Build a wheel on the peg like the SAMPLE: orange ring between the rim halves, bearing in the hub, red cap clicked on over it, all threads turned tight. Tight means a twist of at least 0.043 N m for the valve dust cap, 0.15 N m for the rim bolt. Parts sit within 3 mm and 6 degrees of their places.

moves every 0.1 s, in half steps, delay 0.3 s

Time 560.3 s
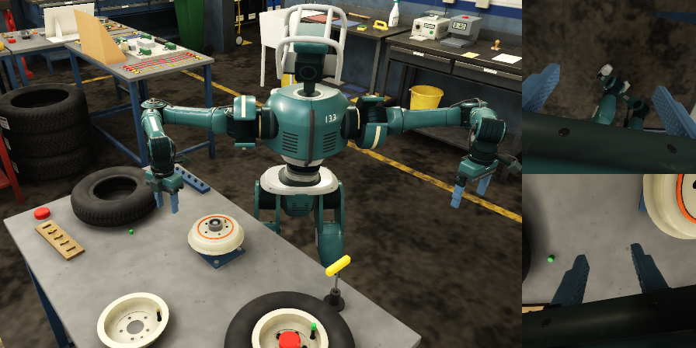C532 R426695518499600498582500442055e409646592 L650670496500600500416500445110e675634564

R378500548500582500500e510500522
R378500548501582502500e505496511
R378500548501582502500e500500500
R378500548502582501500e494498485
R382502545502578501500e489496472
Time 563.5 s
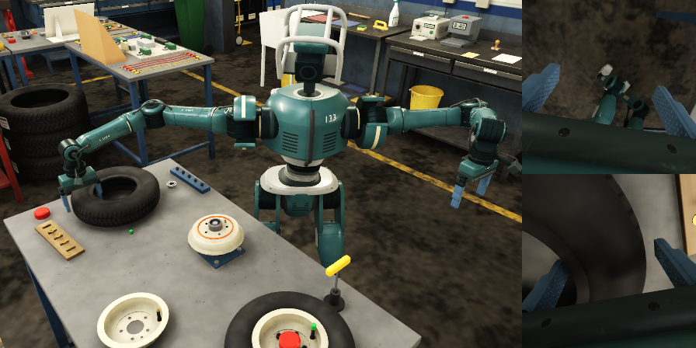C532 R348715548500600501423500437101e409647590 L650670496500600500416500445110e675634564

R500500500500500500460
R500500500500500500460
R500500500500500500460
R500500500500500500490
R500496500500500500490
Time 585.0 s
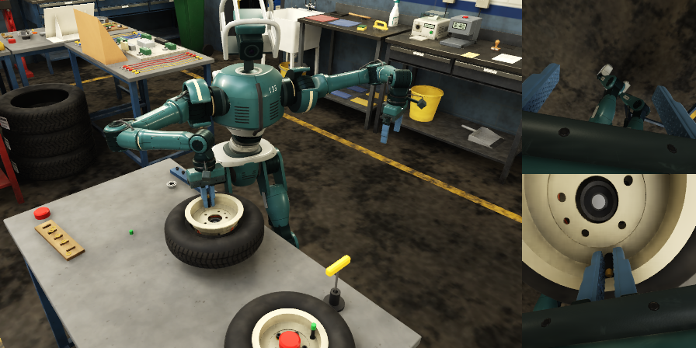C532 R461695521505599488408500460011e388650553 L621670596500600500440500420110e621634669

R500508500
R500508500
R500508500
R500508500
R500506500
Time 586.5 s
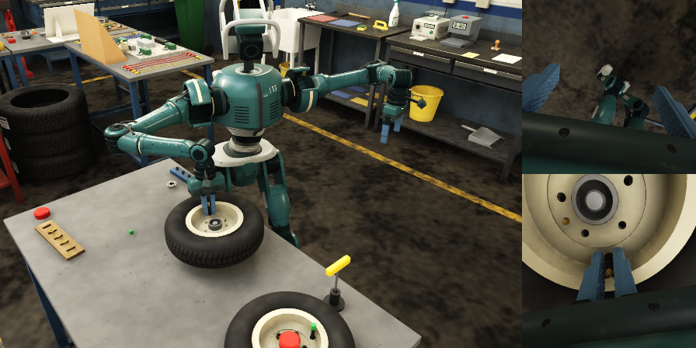C532 R461703521505599488408500460011e388653554 L621670596500600500440500420110e621634669

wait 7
R500500500500500500510
R500500500500500500505
R501496502
R502482501502500499500
R502462499
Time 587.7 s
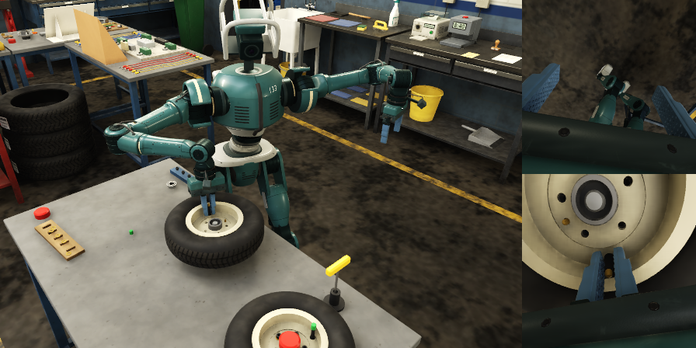C532 R461703521505599487408499460017e388653554 L621670596500600500440500420110e621634669

R500440500
R492428500500504500500
R471434501502516499500
R443452502503532497506
R408482503505550495500
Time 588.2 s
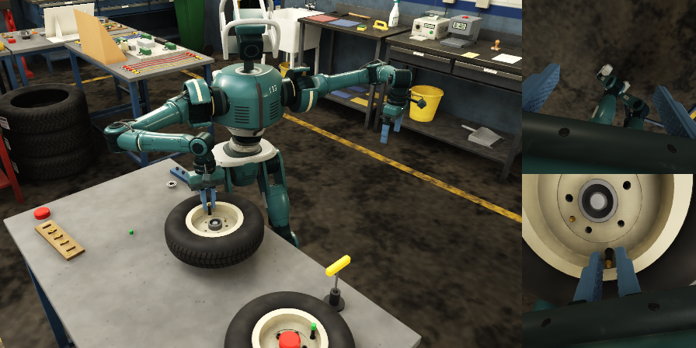C532 R461695521505599488408500460016e388651553 L621670596500600500440500420110e621634669

R380508506507564494500
R368524509507570494500
R366530508507572496500
R366532508507572496500
R364532508505574497500
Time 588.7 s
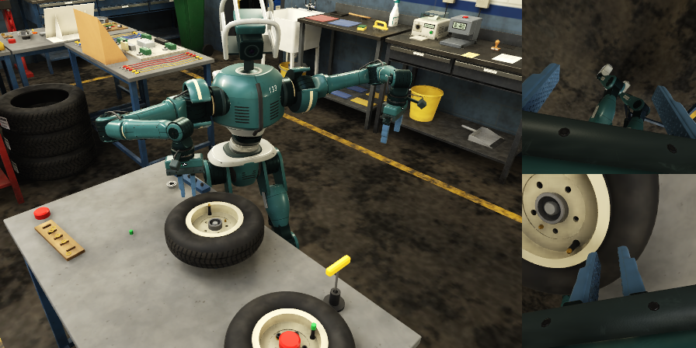C532 R442686522505599490400504495022e376647566 L621670596500600500440500420110e621634669

R364530508506574498500e472488582
R364530510506572498500e481494571
R366530508506572498500
R364532508506574498500
R366532508504574499500
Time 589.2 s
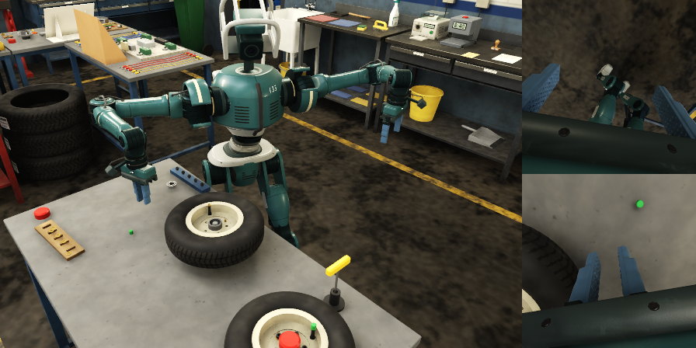C532 R405695524503600493421506561022e364644592 L621670596500600500440500420110e621634669

R364530508504572501500
R366530510504572501500e499500504
R366530508504572501500e500508492
R368532507504572501500e503506479
R372534506503570503500e504510466
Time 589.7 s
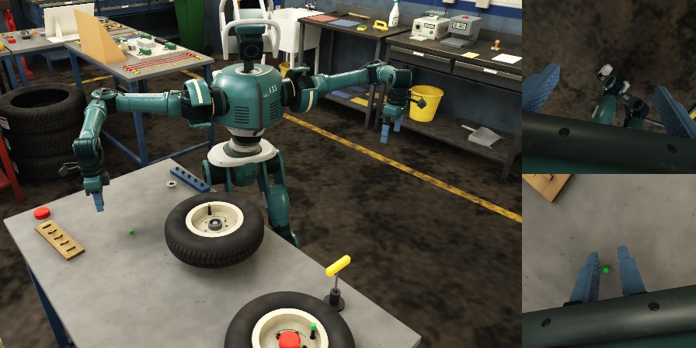C532 R368703527502600497478503598022e362641603 L621670596500600500440500420110e621634669

R392540505503558503500
R416544503503544503500
R451544500501526502500
R479536497501512502500
R493520498501504502500
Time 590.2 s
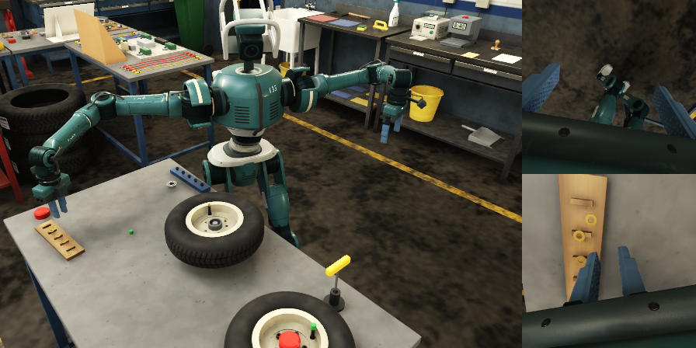C532 R333712529501600500542500591022e363644597 L621670596500600500440500420110e621634669

hold
hold
hold
hold
hold
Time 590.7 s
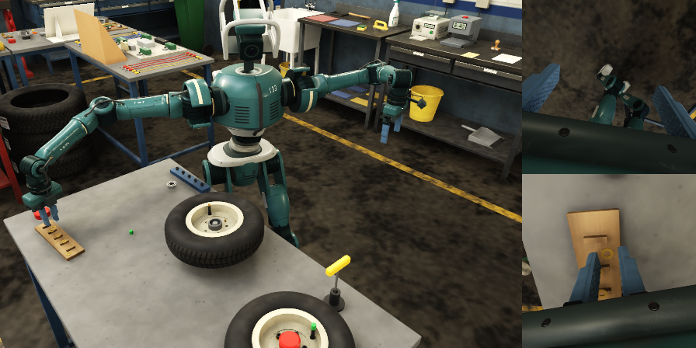C532 R326720529500600501554499584022e364645591 L621670596500600500440500420110e621634669

R502502499
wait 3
R501502498500506500500
R501506496500516500500
R501508496498522501500
R500508494498522501500
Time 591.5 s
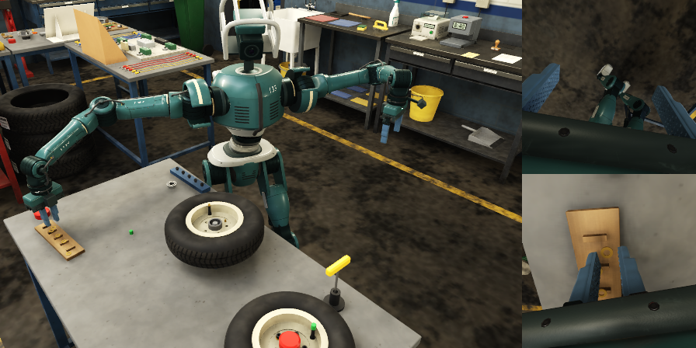C532 R327720529500600501554499584022e364645591 L621670596500600500440500420110e621634669

R501508496498516501500
R501510498500508500500
R500510500
R500510500
R500508500
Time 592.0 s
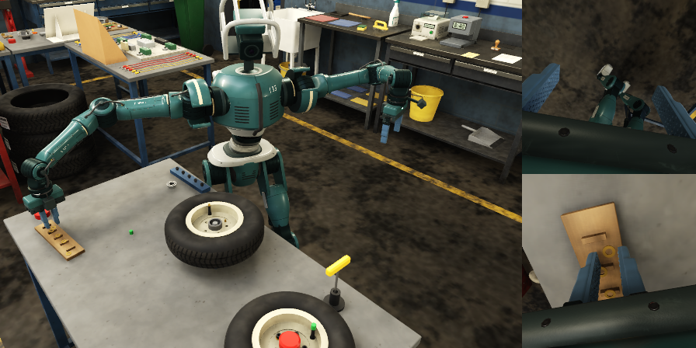C532 R327722528500600500567500574022e365646589 L621670596500600500440500420110e621634669

R500508500
R500510500
R500510500
R500500500
hold
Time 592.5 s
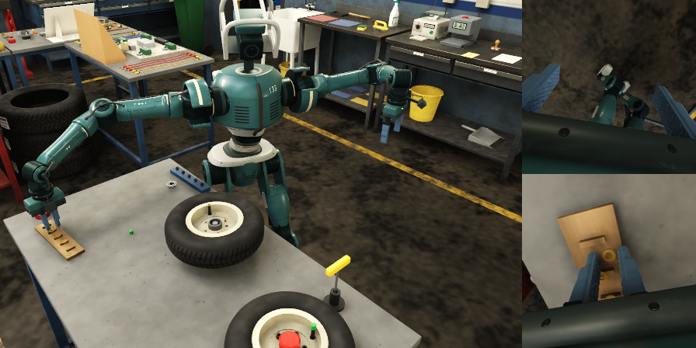C532 R327725528500600500568500574022e365646588 L621670596500600500440500420110e621634669

hold
hold
hold
hold
R500500500500500500491
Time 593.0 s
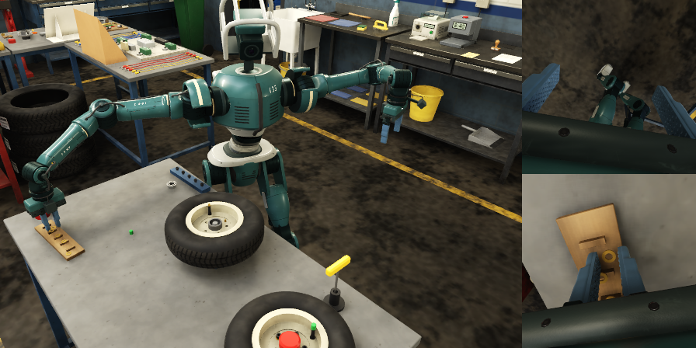C532 R327725528500600500568500574022e365646588 L621670596500600500440500420110e621634669

hold
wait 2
R500498500
R500482500
R501460502500498500500
R516440498500494500500
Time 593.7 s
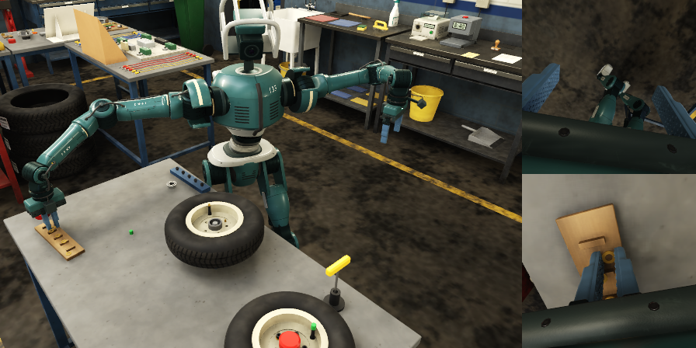C532 R327725528500600500568500574015e365646588 L621670596500600500440500420110e621634669

R539430492500488500500
R577436484500476500500
R608450478500466500500
R625464474499462498500
R629472473501460498500e500506500
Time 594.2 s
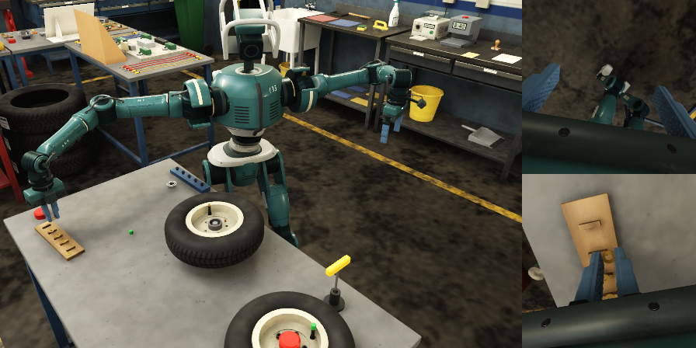C532 R331713527500600500564500577015e363644593 L621670596500600500440500420110e621634669

R634474474501458498500
R633474472501458498500
R632474474502458499500
R632474474500460500500
R634474474499460498500
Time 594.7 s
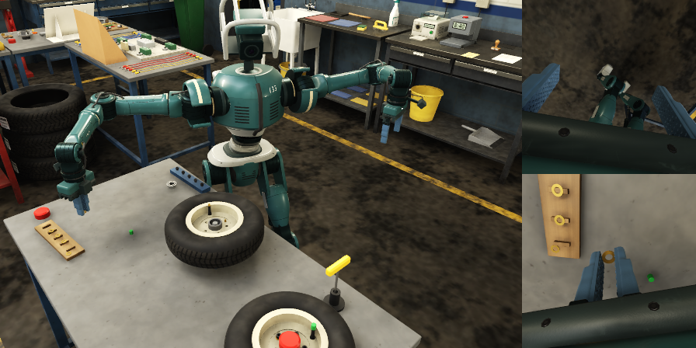C532 R363702521500600500533501594015e363643596 L621670596500600500440500420110e621634669

R629474473501458498500
R631474472501458498500
R629474473499460498500
R630472475500460500500e548508415
R632472474500458500500
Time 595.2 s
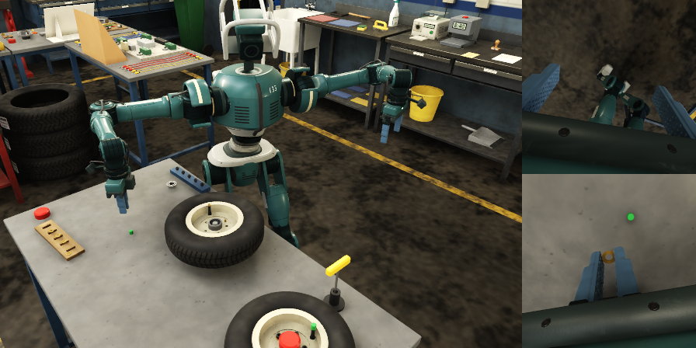C532 R399695514500600500495500600015e367646582 L621670596500600500440500420110e621634669

R631472472500460500500
R628478475500460500500
R618492478499462498500
R604512479499468498500
R577538484500476500500
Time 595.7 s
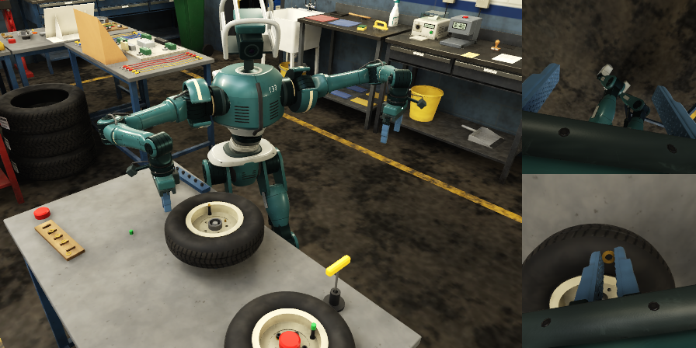C532 R435687507500600500457500591015e383649558 L621670596500600500440500420110e621634669

R547558490500486500500
R521558494499494498500
R508546498e497510503
R500526500
hold
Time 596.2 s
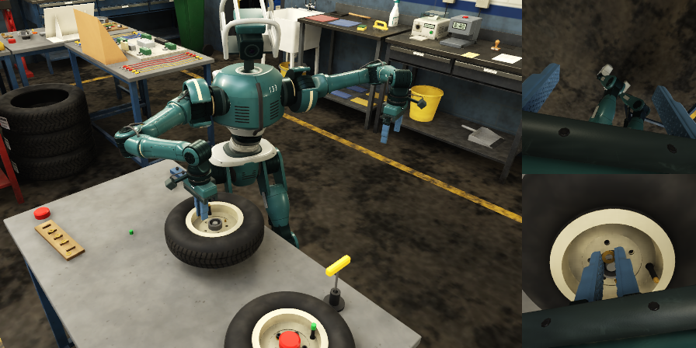C532 R459693502499600500435499576015e400652545 L621670596500600500440500420110e621634669

R500500500
R500500500500498500500
hold
hold
hold
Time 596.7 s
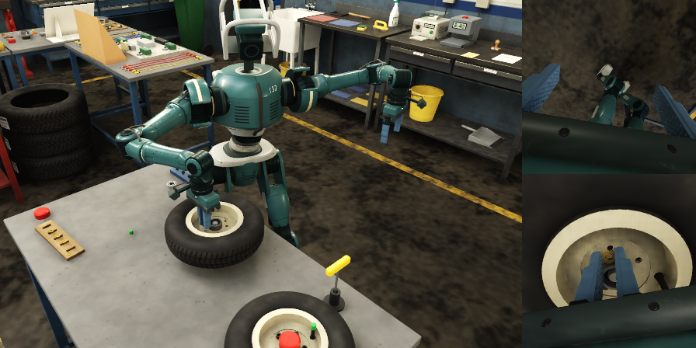C532 R460699502500600500435500576015e399653545 L621670596500600500440500420110e621634669

hold
hold
R498500501
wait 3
R501506502500504500500
R501514504500508500500
R501520504
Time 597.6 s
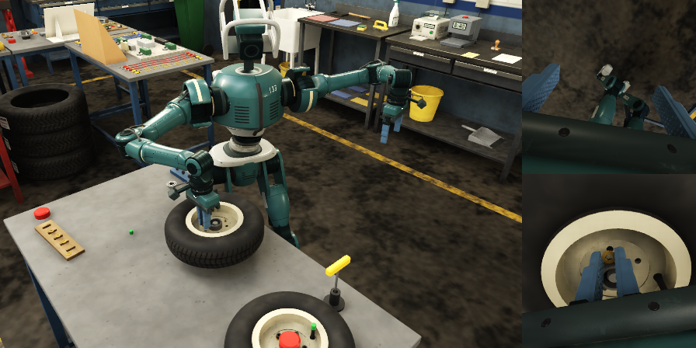C532 R460699502500600500434500575015e399653546 L621670596500600500440500420110e621634669

R501522502
R500518500
R500514500
hold
R500502500500500500505
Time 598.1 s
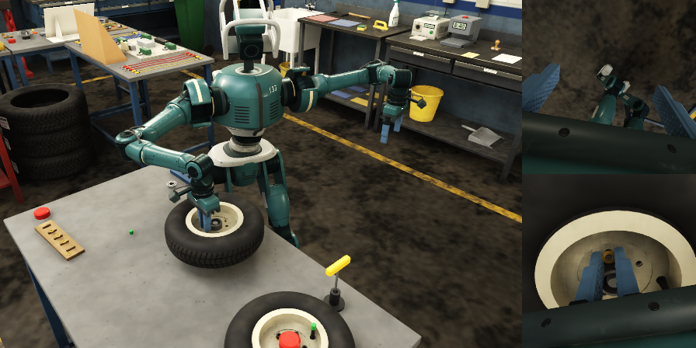C532 R460703502500600500437500577015e399655546 L621670596500600500440500420110e621634669

hold
hold
hold
R500496500
R500482500
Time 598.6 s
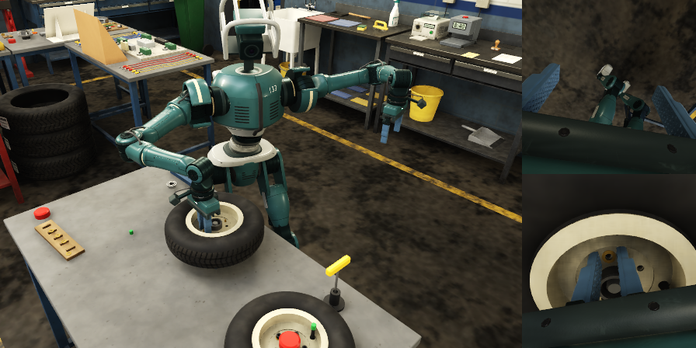C532 R460705502500600500437500577020e399655546 L621670596500600500440500420110e621634669

R500462500
R492436500
R480420501500500500503
R452426504
R422450510501498502500
R392482514500496500500
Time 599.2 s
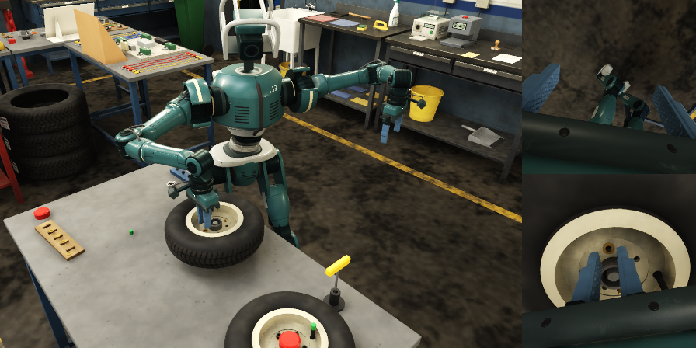C532 R459697502500600500437500577020e399653546 L621670596500600500440500420110e621634669

R374510516500494500500
R366524516
R366526516502496499500
R365526514502494499500
R365526514501494502500
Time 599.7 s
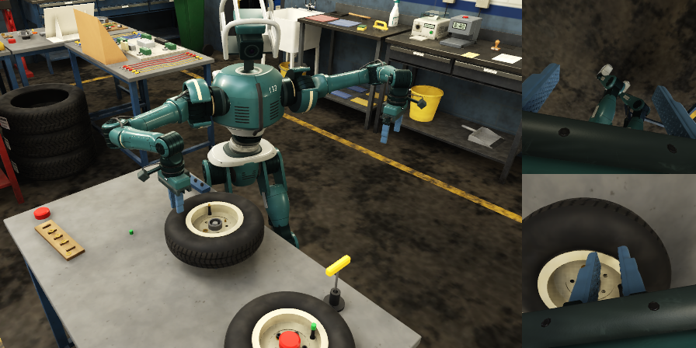C532 R436687505500600499435501576023e384649557 L621670596500600500440500420110e621634669

R364528517501496502500
R364526517500496500500
R366526516498496501500
R366526516499496502500
R366526516501494502500e486496533
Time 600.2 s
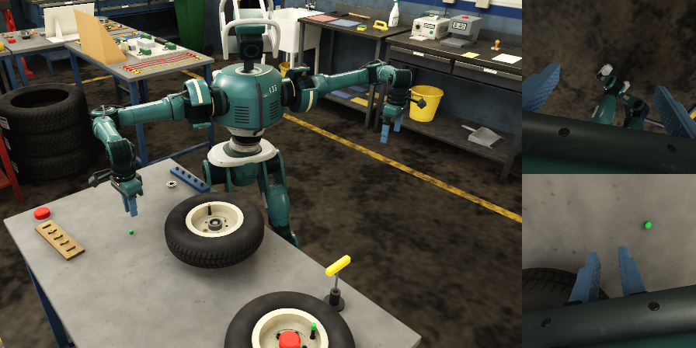C532 R399694509500600500431500573023e369647577 L621670596500600500440500420110e621634669

R366526516500494500500e491502523
R368528516500496500500
R372534517501496502500
R394548513499496502500
R420560508499496502500
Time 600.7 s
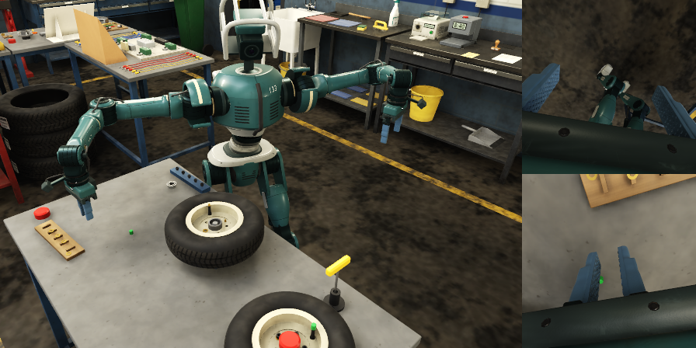C532 R362701513501600500428500569023e365645589 L621670596500600500440500420110e621634669

R453556504
R482544501
R498524499
R500508500
hold
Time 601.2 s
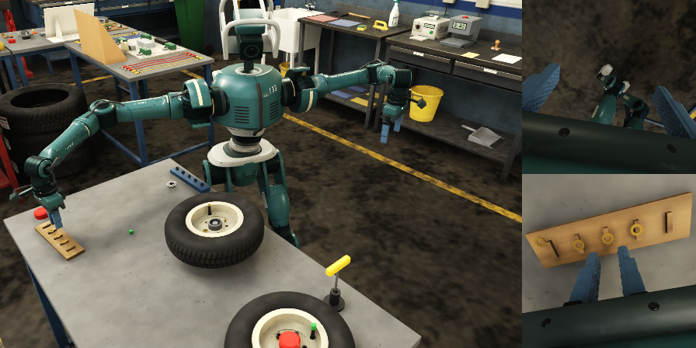C532 R337714517500600500426500567023e366646585 L621670596500600500440500420110e621634669

hold
R500514494
R501526487
R502528491
R499522498
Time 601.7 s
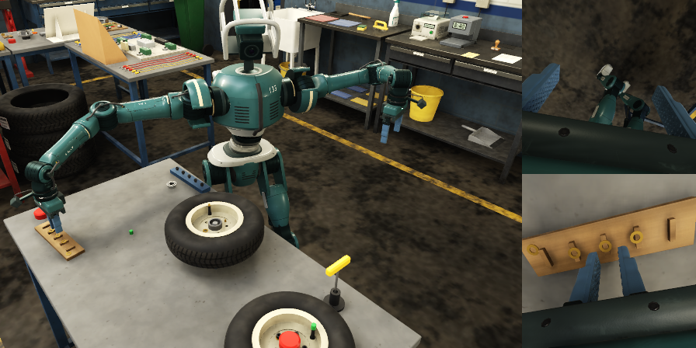C532 R336718517500600500426500567023e366646584 L621670596500600500440500420110e621634669

R500512500
R500504500500500500491
hold
hold
hold
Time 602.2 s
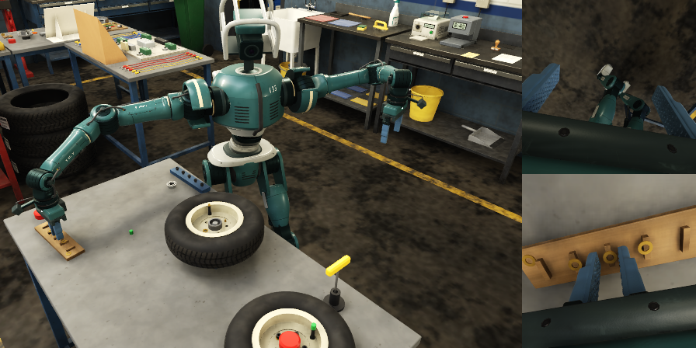C532 R336723515500600500426500567023e368648581 L621670596500600500440500420110e621634669

R500496500
R500478500
R504456499500498500500
R522438498500492500500
R547430498502482499500
R582438497501466498500
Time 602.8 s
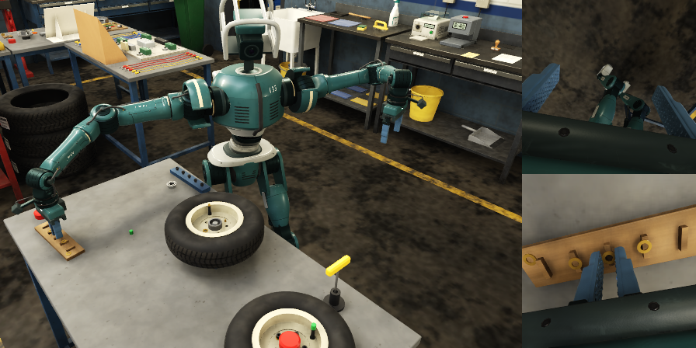C532 R336722515500600500426500567015e368648581 L621670596500600500440500420110e621634669

R613452498499454498500
R629464497500448500500
R633470496502446499500
R635474496501446498500
R637474495501446498500
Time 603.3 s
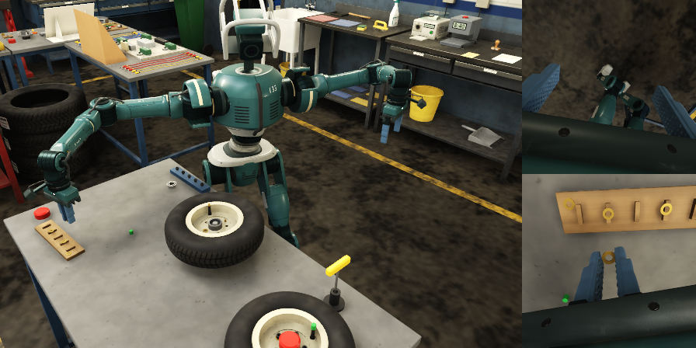C532 R353705515500600500412500548015e365644589 L621670596500600500440500420110e621634669

R637472495501444498500
R637472495501444498500
R635474496501446498500
R635474496501446498500
R633472496500446500500e539508428 Le499500498
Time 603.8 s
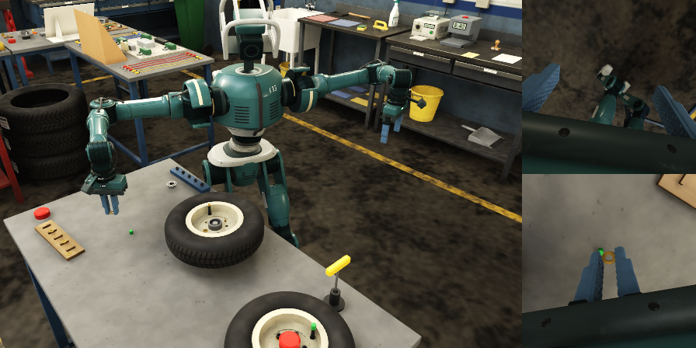C532 R390697514499600500400499498015e366645585 L621670596500600500440500420110e621634669

R636472498500446500500
R635470496499446498500
R633476496501446498500
R621492497502452499500
R605514498500458500500
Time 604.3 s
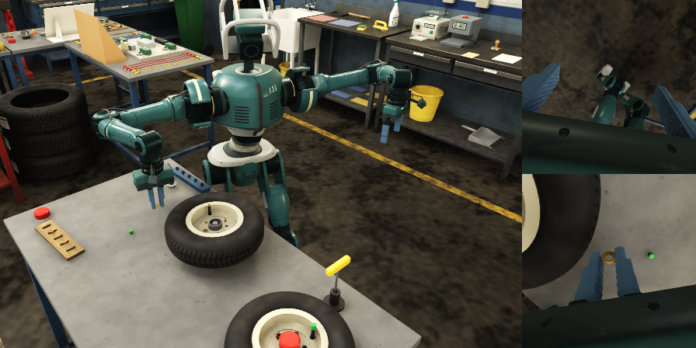C532 R426689513499600500414499449015e376648567 L621670596500600500440500420110e621634669

R576540499499468498500
R546560501499480498500
R521558501
R508544500500498500500
R502524499
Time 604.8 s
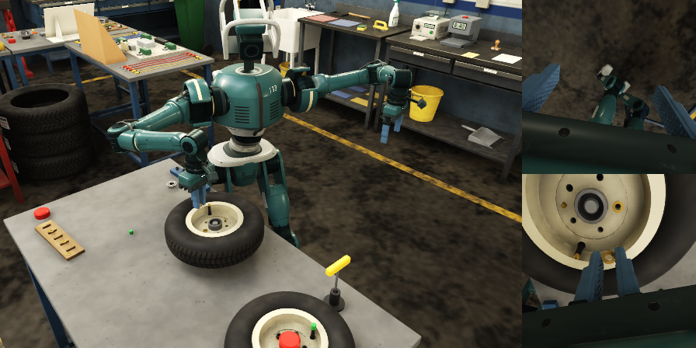C532 R456690512500600500443500418015e393651549 L621670596500600500440500420110e621634669

hold
hold
hold
R500512500499500498500
R500524500e495500503
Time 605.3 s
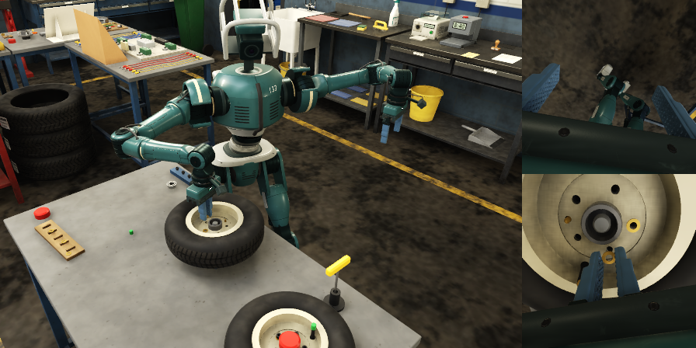C532 R459700512500600500446500416015e394654549 L621670596500600500440500420110e621634669

R498526501
R498518501
R500510500
R500504500500500500504
R500500500
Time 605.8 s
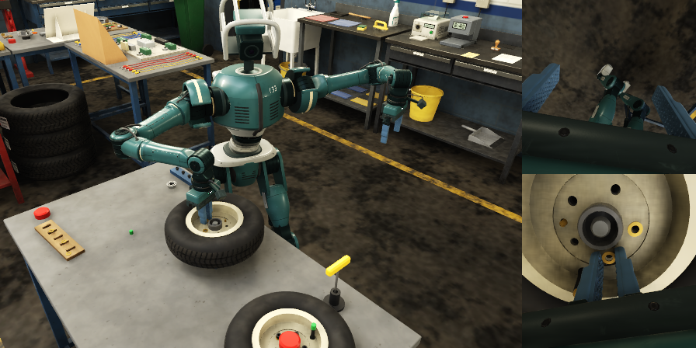C532 R459704512501600500446500416015e394654549 L621670596500600500440500420110e621635669

R500496500
R500482500
R498464501
R494440500500502500500
R485422500500506500503
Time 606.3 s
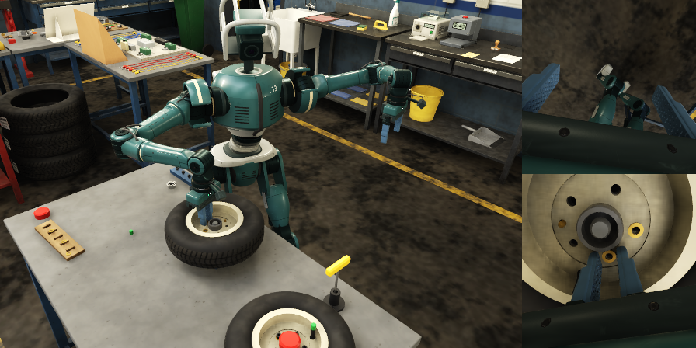C532 R459704512501600500446500416019e394655549 L621670596500600500440500420110e621635669

R461428502500514500500
R431446505500526500500
R401476507502538499500
R380504508502544501500
R372520508501548502500
